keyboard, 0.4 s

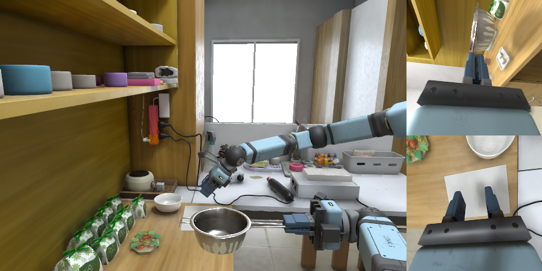R 9 422 1035, -64 77 1, 2 0 100, 40. L 192 320 588, -100 3 9, 3 100 0, 4. Camera 535, 0 20 98, 100 0 0

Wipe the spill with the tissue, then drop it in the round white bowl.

R> a3 f11 s1 z32 L> x4
